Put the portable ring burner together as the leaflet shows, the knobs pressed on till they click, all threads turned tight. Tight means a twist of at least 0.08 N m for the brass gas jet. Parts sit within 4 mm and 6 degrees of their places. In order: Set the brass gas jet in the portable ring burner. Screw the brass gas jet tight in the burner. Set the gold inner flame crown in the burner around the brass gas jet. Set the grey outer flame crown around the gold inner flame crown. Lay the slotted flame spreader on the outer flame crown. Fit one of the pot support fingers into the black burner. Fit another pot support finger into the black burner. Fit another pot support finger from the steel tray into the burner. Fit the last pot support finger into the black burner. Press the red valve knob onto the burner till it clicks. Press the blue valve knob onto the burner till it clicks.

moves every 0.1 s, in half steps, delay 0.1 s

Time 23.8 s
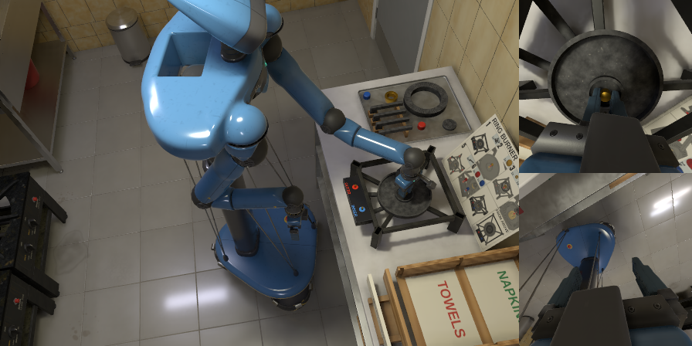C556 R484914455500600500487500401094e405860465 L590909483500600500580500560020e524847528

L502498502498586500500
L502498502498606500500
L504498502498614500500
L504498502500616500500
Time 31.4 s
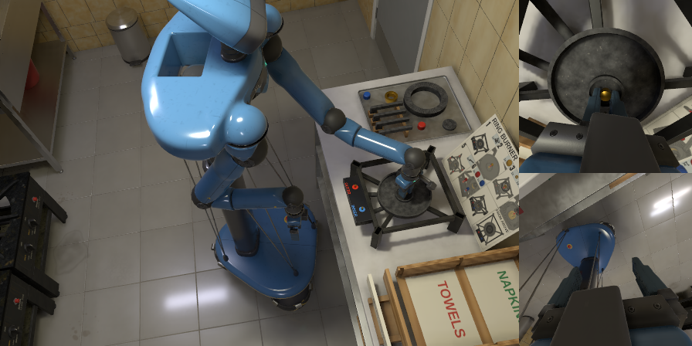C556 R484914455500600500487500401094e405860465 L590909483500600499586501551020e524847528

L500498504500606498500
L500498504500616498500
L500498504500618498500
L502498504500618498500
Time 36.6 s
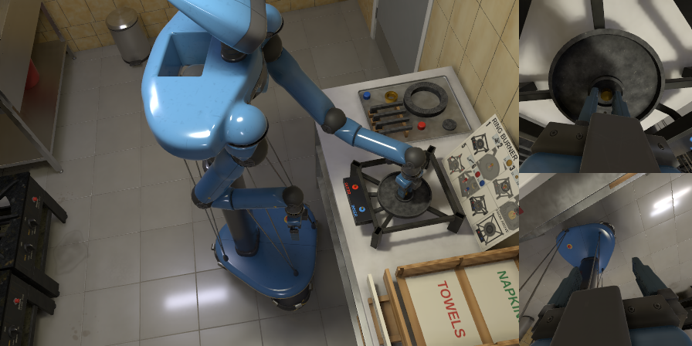C556 R484914455500600500487500401094e405860465 L590909483498600500422499438028e525846528

hold
hold
hold
hold
L502500502500528498500
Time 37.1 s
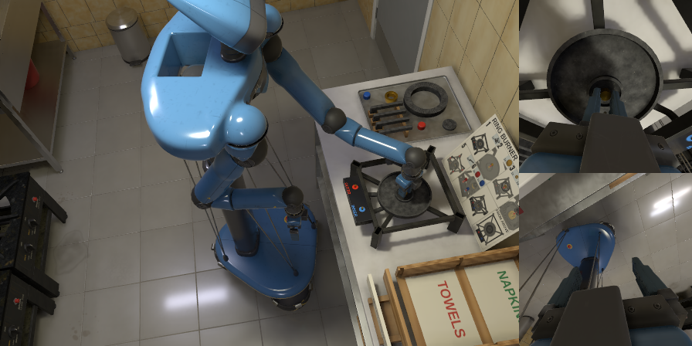C556 R484914455500600500487500401094e405860465 L590909483498600499422498438020e525846528

L504500502500558498500
L504500504500586498500
L504500504500608498500
L504500504500618498500
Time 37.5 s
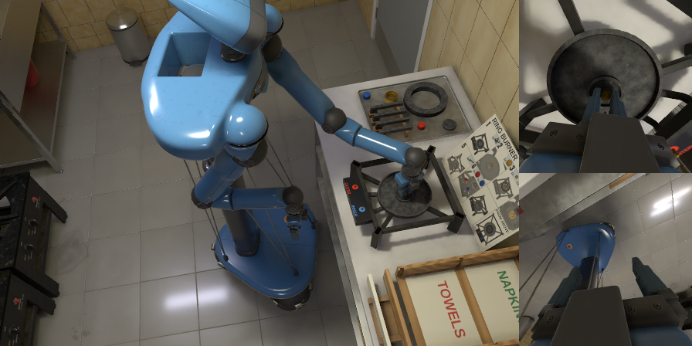C556 R484914455500600500487500401094e405860465 L590909483498600500402498482020e525846528

L504500502500618498500
L504500502500618498500
L504500502498620498500
L504500502498620498500
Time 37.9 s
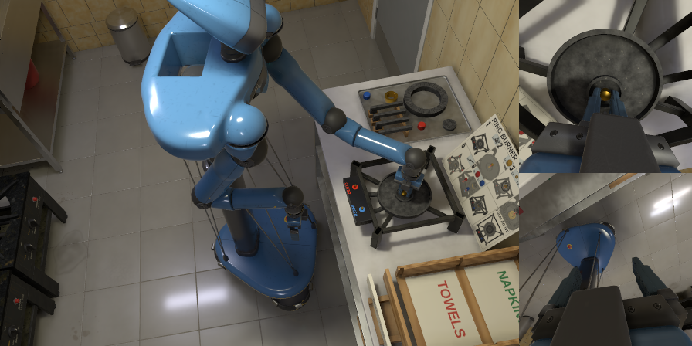C556 R484914455500600500487500401094e405860465 L590909483499600501424498565020e525846528

L504500502498620498500
L504498502498620498500
L500498502500616500500
L498500502502584500500
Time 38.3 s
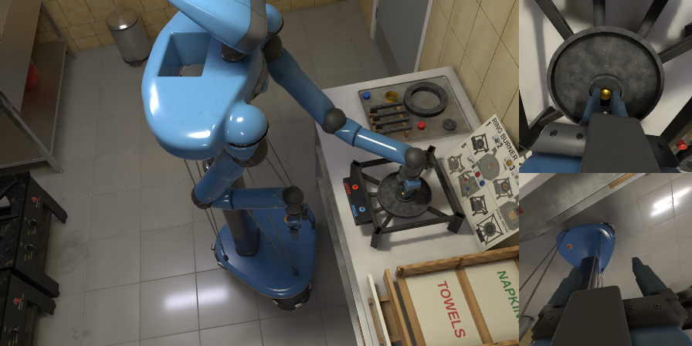C556 R484914455500600500487500401094e405860465 L590909483500600500492500600021e524847528

L496500504500552500500
L498500504500526500500
hold
hold
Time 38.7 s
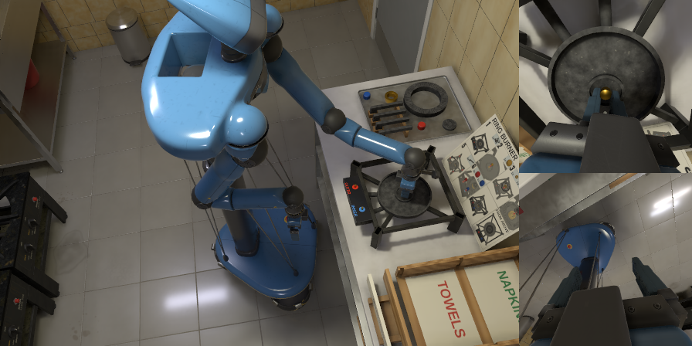C556 R484914455500600500487500401094e405860465 L590909483500600500535500594021e524847528

L500500502500500500500
hold
hold
L500500502
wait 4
L500500500500500500510
L500500500500500500508
hold
hold
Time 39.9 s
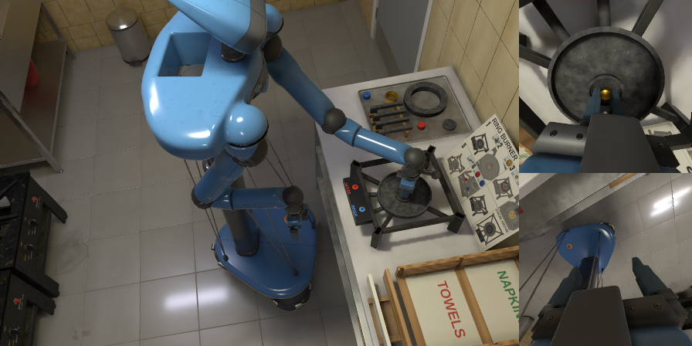C556 R484914455500600500487500401094e405860465 L590909483500600500535500593021e524846528

L500498500500500500540
L500486502500500500540
L498468504500500500540
L499452522500490500540
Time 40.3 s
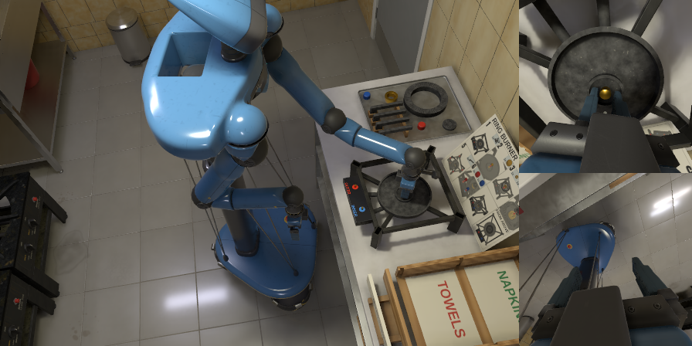C556 R484914455500600500487500401094e405860465 L590907483500600500535500593028e524847528

L501440548500476500540
L506448578500466500529
L506466605500458502500
L507484619500450500500
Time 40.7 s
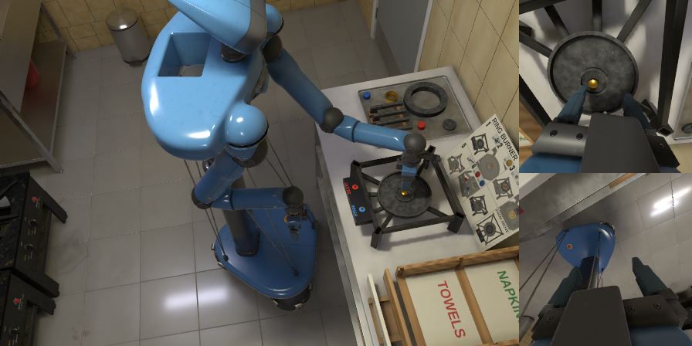C556 R484914455500600500487500401094e405860465 L591895496501600499517500599071e522853537

L509494621498444496500
L509498621496442494500
L507500621496440494500
L507500619496438494500
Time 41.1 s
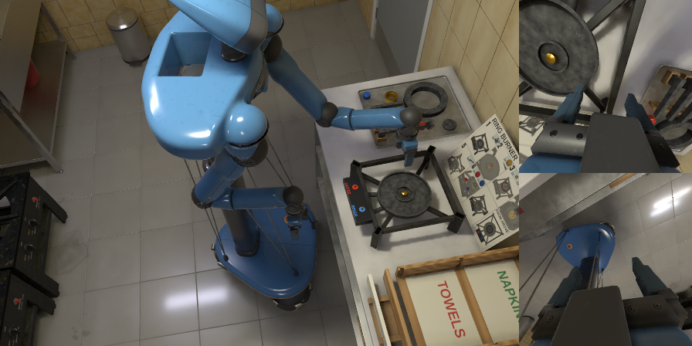C556 R484914455500600500487500401094e405860465 L593894522505600498474503597077e518860550

L509500619496436494500
L509500621496434496500
L509500623498434498500
L507502623498434500500
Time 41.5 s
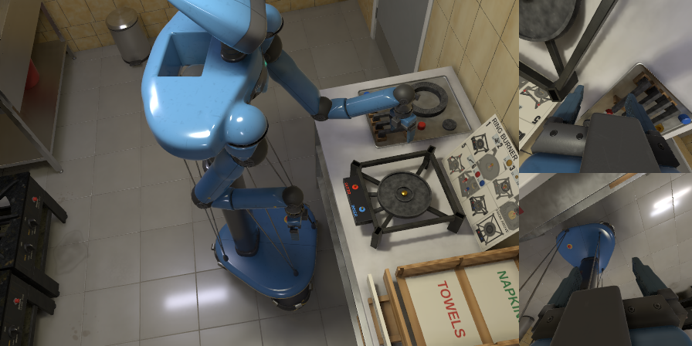C556 R484914455500600500487500401094e405860465 L595894549509600498431508572077e515863561

L507500621498434502500
L507502621498434504500
L505506620498436506500
L503514618497438510500
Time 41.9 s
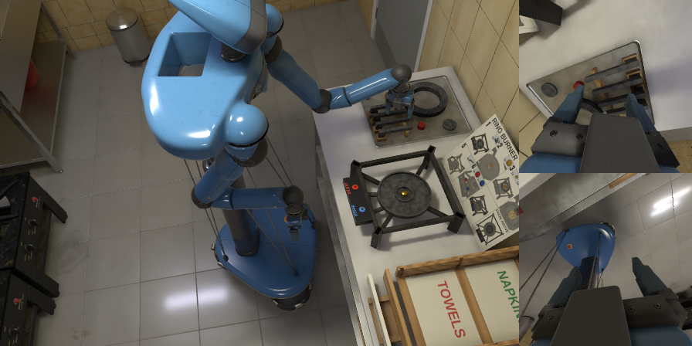C556 R484914455500600500487500401094e405860465 L597894576508600500405508529077e517862571

L505522616497440512500
L505532615497444510500
L506542611500448506500
L504554600502452502500
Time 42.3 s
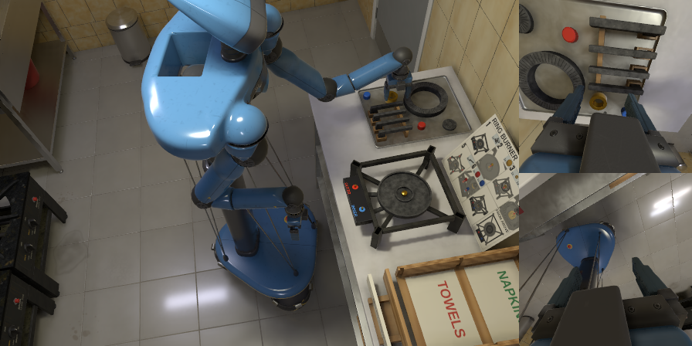C556 R484914455500600500487500401094e405860465 L598899598501600499401501490077e522858579

L505562588502458500500
L502560564502470498500
L502552536502480498500
L503538514500490498500
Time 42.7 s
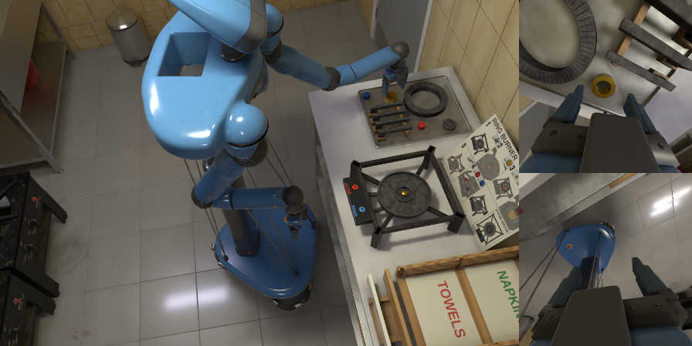C556 R484914455500600500487500401094e405860465 L599913619500600500410499457077e525853589

L502524502
L500512498
L500506498
hold
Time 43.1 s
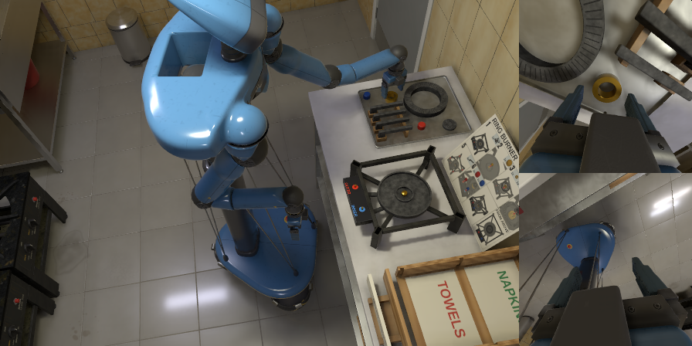C556 R484914455500600500487500401094e405860465 L599918620500600499411500455077e526852589

hold
L500502500
L498510498502500502500
L496518496
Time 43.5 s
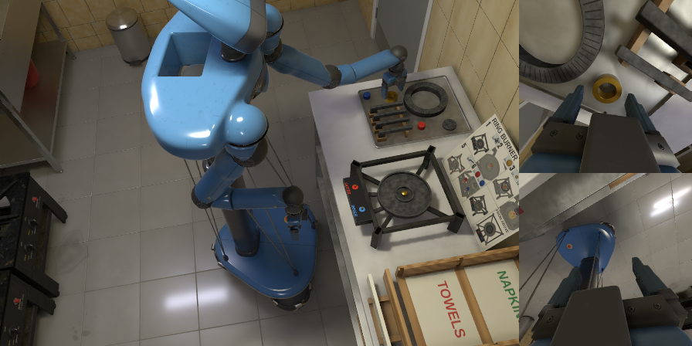C556 R484914455500600500487500401094e405860465 L599919620500600500411500455077e526852589

L498524496
L498526498
L500518498
L500512500
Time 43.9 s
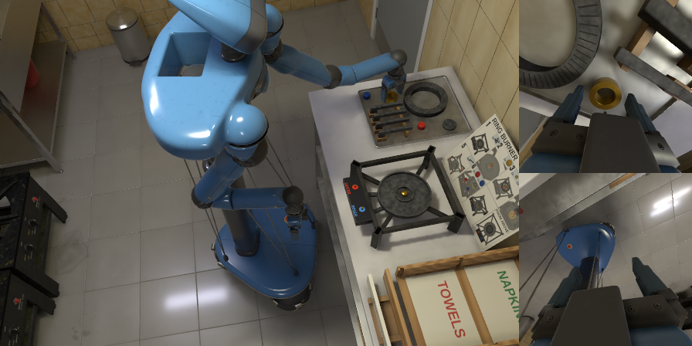C556 R484914455500600500487500401094e405860465 L599924619499600500411499455077e526852589

L500506500
hold
hold
L500500500500500500460
L500500500500500500460
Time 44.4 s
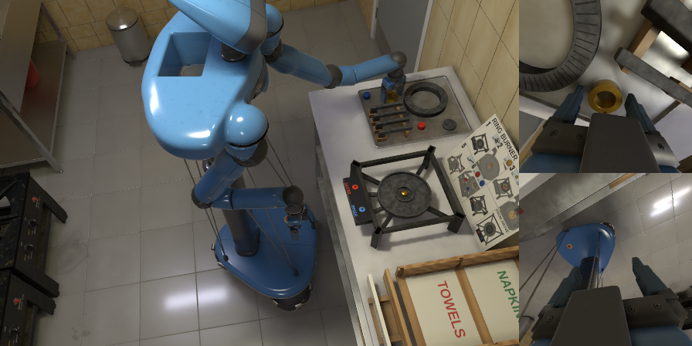C556 R484914455500600500487500401094e405860465 L599925619499600500411500455077e526852589

L500498500500500500460
L500498500500500500460
L500500500500500500460
L500500500500500500490
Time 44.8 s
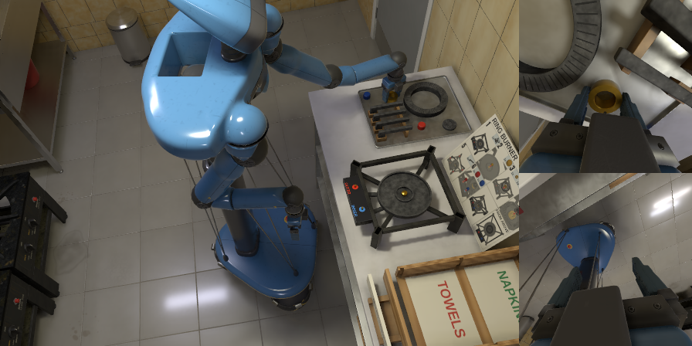C556 R484914455500600500487500401094e405860465 L599925619499600500411500455057e526851589

L500500500500500500490
L500500500500500500490
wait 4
L500484500
L500466500
L500440498500504500500
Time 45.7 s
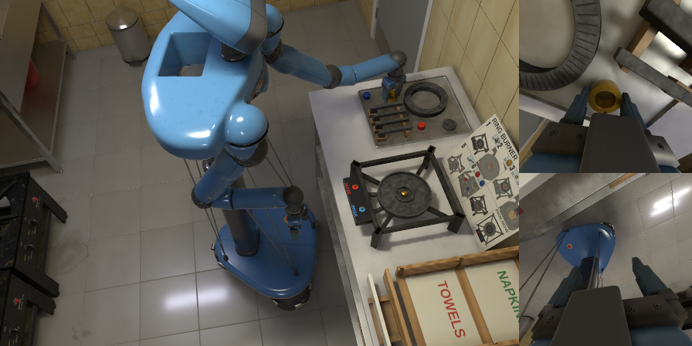C556 R484914455500600500487500401094e405860465 L599922619499600500411500455057e526852589

L498418494500510500500
L499398480500516500500
L498390462500518498500
L498404434502520494500
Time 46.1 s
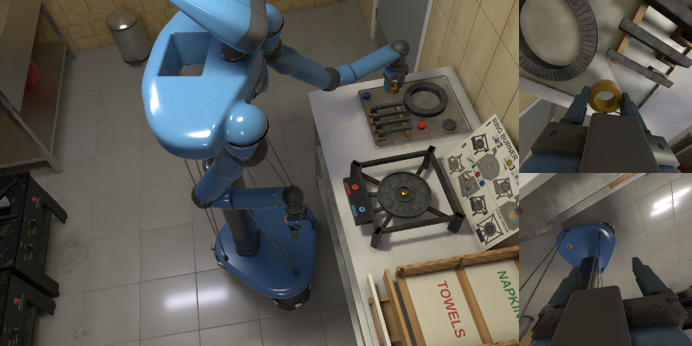C556 R484914455500600500487500401094e405860465 L599902615501600501407501464057e524854586

L497426410503522490500
L496452394503524486500
L497472384503524484500
L495488378503526488500
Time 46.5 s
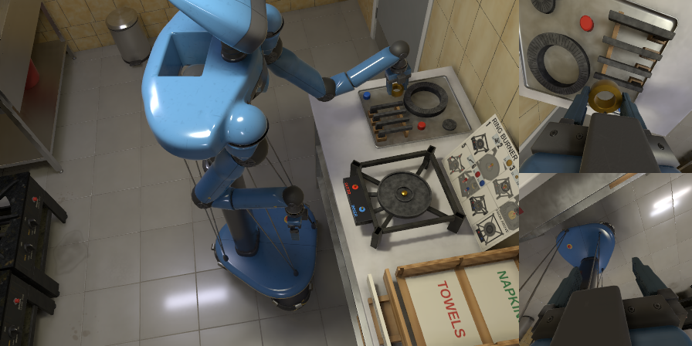C556 R484914455500600500487500401094e405860465 L598891593511599502402511481057e518861576

L495496378500526492500
L493498377500526496500
L493498377500528498500
L493498377498528498500
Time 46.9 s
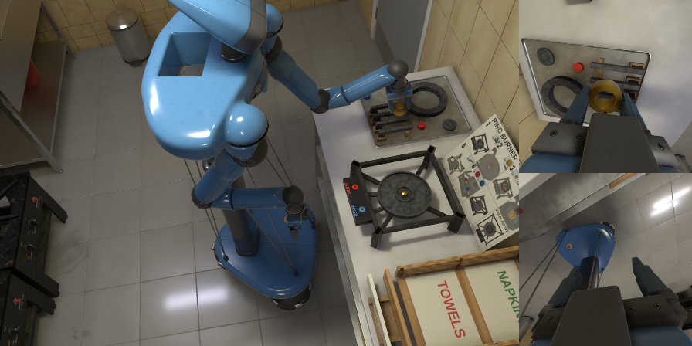C556 R484914455500600500487500401094e405860465 L596890566515599501401515502057e514864565

L493498377498526500500
L493498377500526502500
L491498377500526502500
L491498379500526504500
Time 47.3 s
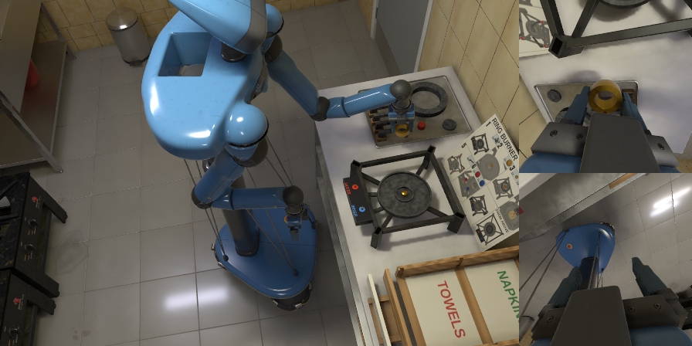C556 R484914455500600500487500401094e405860465 L594890538514599498403514522057e514863556

L491500379500526508500
L489500379501524510500
L489502381503524512500
L491506381505522512500
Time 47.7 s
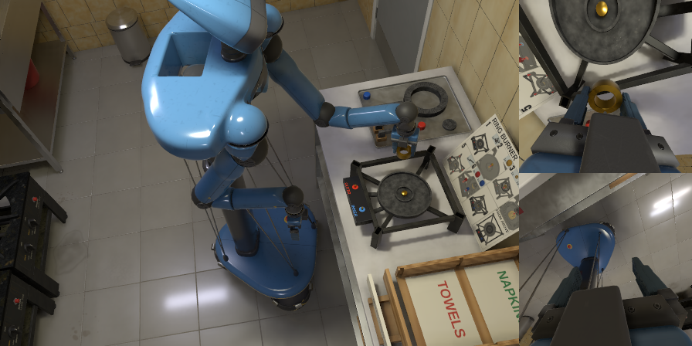C556 R484914455500600500487500401094e405860465 L592891515507600497408508538057e517859547

L491510383505520510500
L490516391502518506500
L492526403500516502500
L496534434500510500500
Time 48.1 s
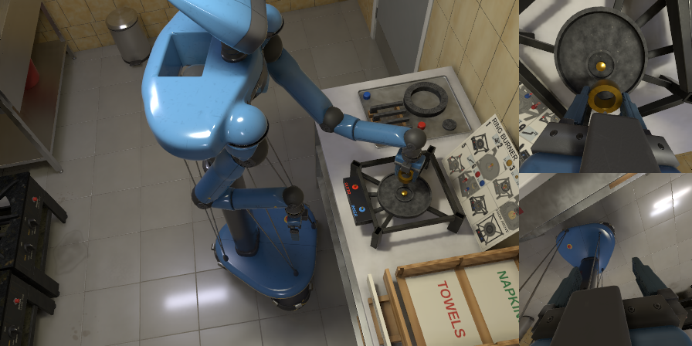C556 R484914455500600500487500401094e405860465 L590896488500600500415500552057e523849531

L498536466498506500500
L499528488
L500518500
L502510502
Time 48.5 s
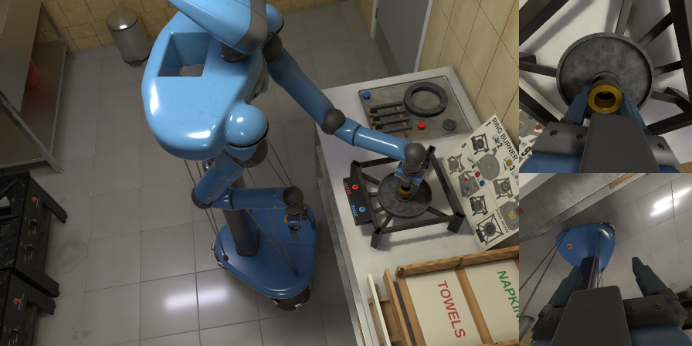C556 R484914455500600500487500401094e405860465 L589902483500600500416500555057e524847528

L502504502
L500498500
hold
hold
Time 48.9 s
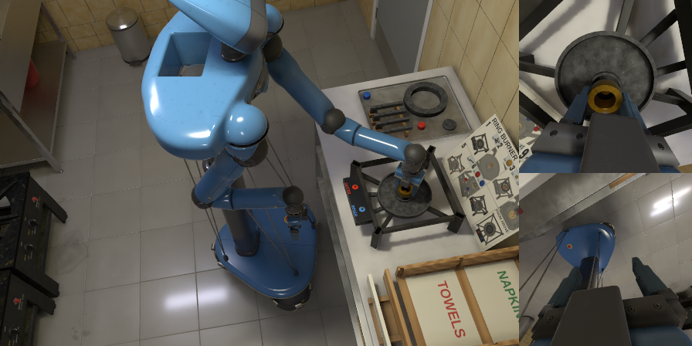C556 R484914455500600500487500401094e405860465 L590903483500600500416500555057e524847528

hold
L500500500
L500506500502500500500
L498508500
L498508500502500498500
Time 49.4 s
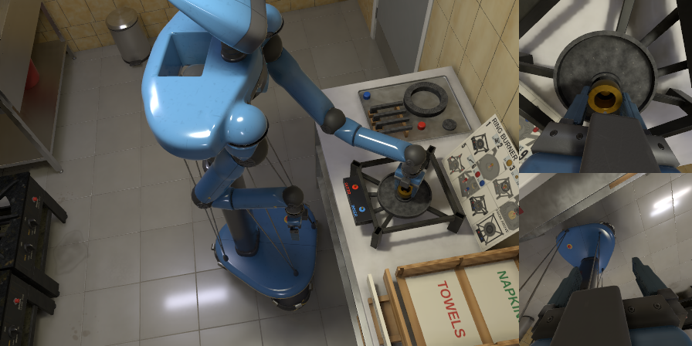C556 R484914455500600500487500401094e405860465 L590905483500600500416500555057e524847528

L500508500
L500508500
L500506500
L498508500
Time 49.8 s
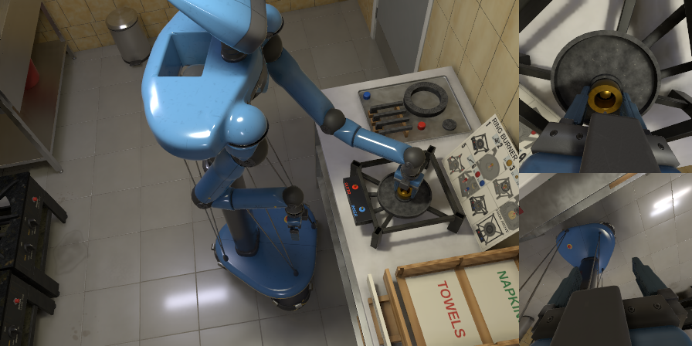C556 R484914455500600500487500401094e405860465 L590907483501600501416500555057e524847528

L498508500
L500508500
L500504500
hold
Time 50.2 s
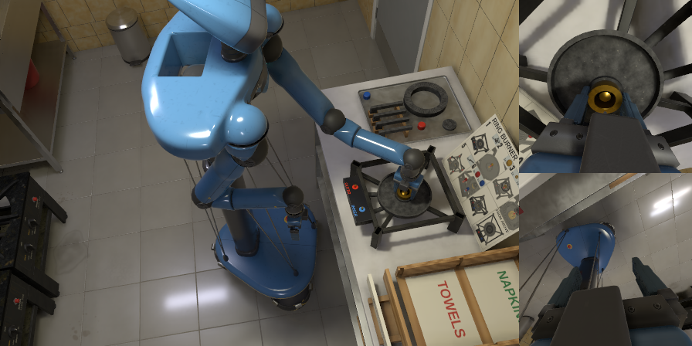C556 R484914455500600500487500401094e405860465 L590909483501600501416500555057e524847528

hold
hold
hold
L498500500
hold
hold
L500498500
hold
hold
hold
L500500500500500500515
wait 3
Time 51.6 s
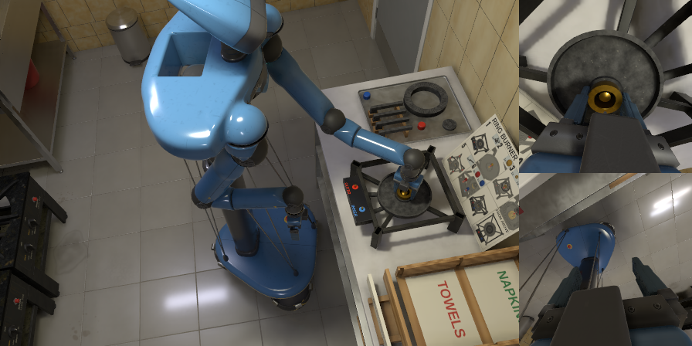C556 R484914455500600500487500401094e405860465 L589909483500600501416500555061e524847528

hold
hold
R508496500500500500460 L500496500
R532486502500500498460 L498486502
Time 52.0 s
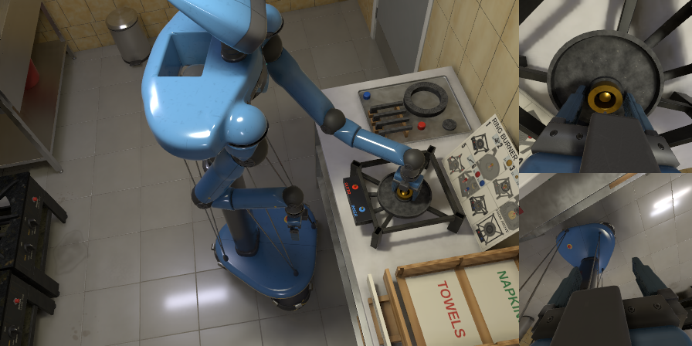C556 R484914455500600500487500401094e406860465 L589909483500600501416500555072e524847528

R560472505500500496460 L498478502500500500478
R590460507500500494500 L502474500500498500500
R610452506499498490460 L508470502500494498500
R620450507499498482500 L516462505500490496500
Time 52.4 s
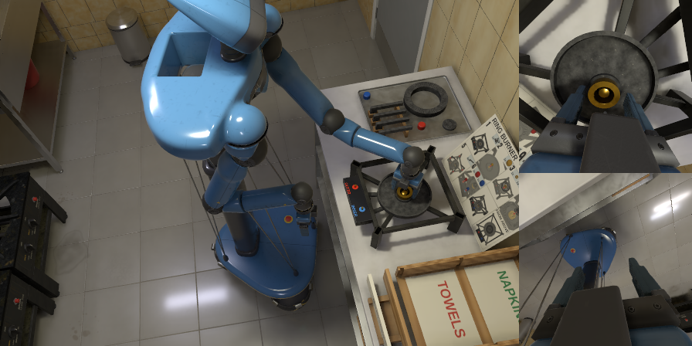C556 R500907456504600500488501401068e423869460 L589904483501600501416500554059e523847528

R620450507499500476500 L523456509500482496500
R618448507499500474500 L531448514498474496500
R618446509499498476500 L537444516498470494500
R618448509499498478500 L539444514496466492500
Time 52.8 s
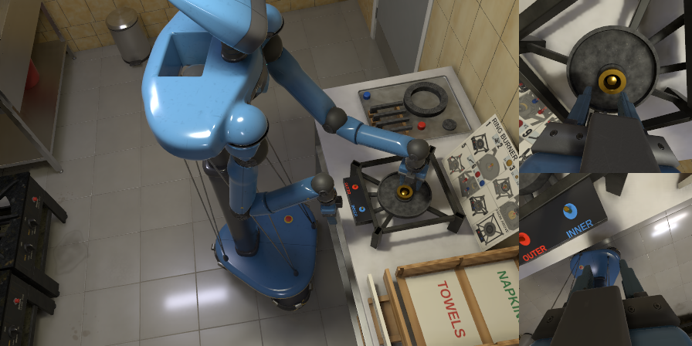C556 R526896458521598499489502401050e446875459 L595894485504600501408504540050e527844528

R620448507501498480500 L541444516496464492500
R620448507501498482500 L543444516496462492500
R616448507499500486500 L543444517497460490500
R614448507499500488500 L543446517495458490500
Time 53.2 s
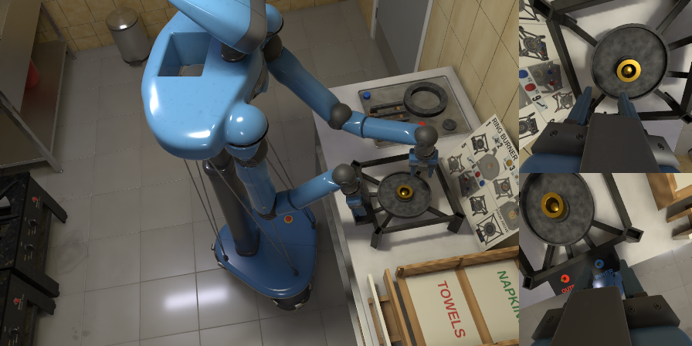C556 R552884459534594500490503401050e470874459 L605881489511599500401511513050e532839529

R614448507501498490500 L543444517493458490500
R614448509500498494500 L543444517493460490500
R614448507 L541444516492460492500
R612450506498500500500 L543444517492460492500
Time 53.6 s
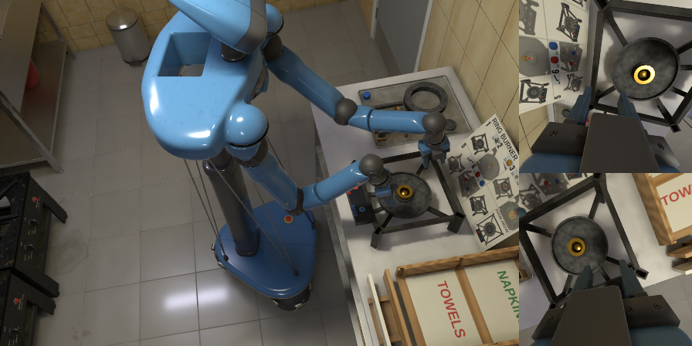C556 R578873461539592500491503400050e495867460 L614869492519598499404518480050e537833529

R612450506498500504500 L543444517492462492500
R610450508499498510500 L541446516490464491500
R608450508499498512500 L539448516490468491500
R610450508497500510500 L535452514492474494500
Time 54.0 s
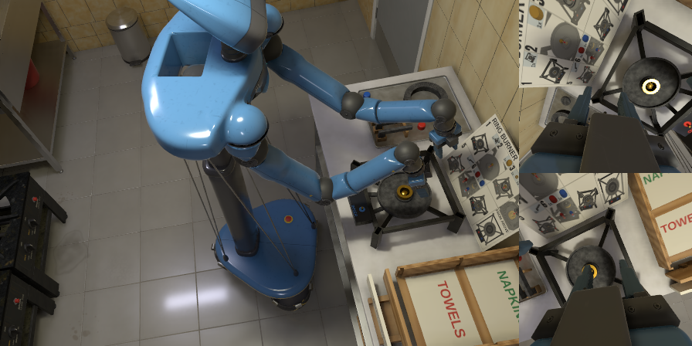C556 R600864462535594499492502400050e514855460 L623859495524597499413521455050e541828530

R608452506 L531456512494480496500
R598454506 L525464511496484496500
R584462505500498496500 L520472509496488496500
R560472503 L512480505498492498500
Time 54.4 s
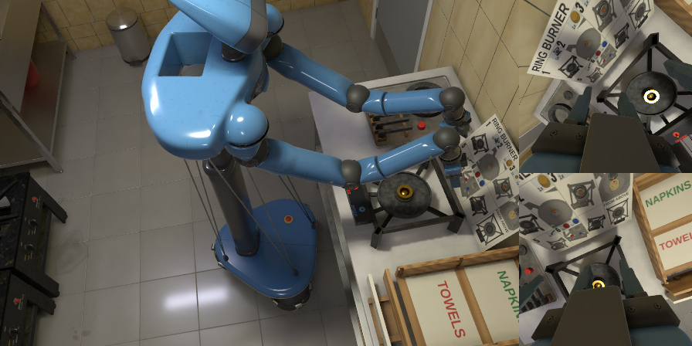C556 R626852463531595498492501400050e536827462 L630849498528596499423522440050e546819531

R536484502 L506488502498496500500
R514494501
R502500500
hold
